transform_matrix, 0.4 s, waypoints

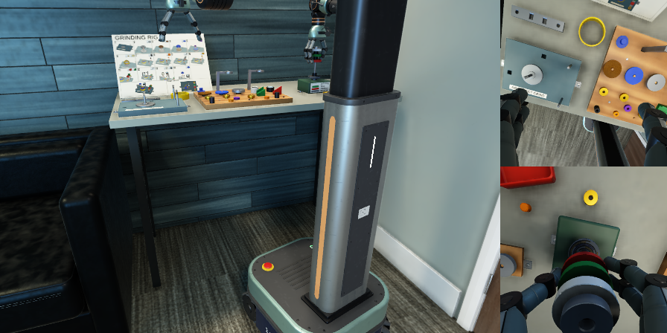R 485 -384 996, 0 0 -100, -1 100 0, 45, tips 0 -31 145, 12 31 147, -12 31 147. L 563 239 1105, 0 0 -100, 0 -100 0, 126, tips 0 75 145, 12 -74 147, -12 -74 147. Base. Camera -677 709 1124, 78 -49 -39, -53 -85 -1
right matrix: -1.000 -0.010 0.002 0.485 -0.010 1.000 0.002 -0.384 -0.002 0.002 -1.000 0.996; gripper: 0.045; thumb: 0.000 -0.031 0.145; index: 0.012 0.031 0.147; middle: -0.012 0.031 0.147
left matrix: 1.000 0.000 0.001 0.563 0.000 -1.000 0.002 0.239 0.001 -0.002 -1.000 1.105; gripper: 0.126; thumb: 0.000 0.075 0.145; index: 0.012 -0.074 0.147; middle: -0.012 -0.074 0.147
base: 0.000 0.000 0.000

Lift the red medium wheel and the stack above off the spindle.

right matrix: -1.000 -0.009 0.000 0.483 -0.009 1.000 0.003 -0.384 0.000 0.003 -1.000 1.051; gripper: 0.030; thumb: 0.000 -0.013 0.140; index: 0.012 0.016 0.144; middle: -0.012 0.016 0.143
left matrix: 1.000 0.000 0.002 0.563 0.000 -1.000 0.001 0.239 0.002 -0.001 -1.000 1.105
